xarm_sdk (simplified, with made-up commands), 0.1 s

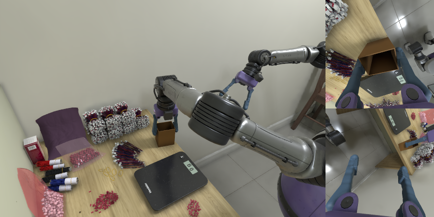R 441 147 151, -15 65 -74, 73 58 36, 100. L 500 451 71, 0 0 -100, -28 -96 0, 74. Camera -54 796 649, 70 -41 -59, -50 -87 2
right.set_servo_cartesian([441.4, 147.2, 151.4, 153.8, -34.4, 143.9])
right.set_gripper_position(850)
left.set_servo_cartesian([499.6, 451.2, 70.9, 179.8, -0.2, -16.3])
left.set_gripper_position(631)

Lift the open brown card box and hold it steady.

right.set_servo_cartesian([441.4, 147.1, 151.1, 153.8, -34.4, 144.0])
left.set_gripper_position(612)
